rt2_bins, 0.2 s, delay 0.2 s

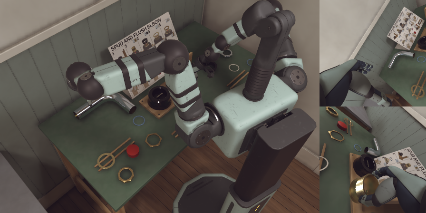R 458 -40 918, -1 0 -100, 56 83 -1, 53, tips 13 7 105, 20 73 105, 5 73 105, -9 36 47. L 328 482 1269, 0 0 -100, -100 0 0, 81, tips 13 10 103, 18 -89 104, 3 -89 105, -11 -90 102. Base. Camera -351 591 2013, 54 -31 -79, -50 -86 0

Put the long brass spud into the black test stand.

0 140 161 127 127 128 102 135 128 128 128 128 128 128 128 128 128 128 128 128 128 128 128 128 128 128 0 128 128 128 128 128 128 128 128 128 128 128 128 128 128 128
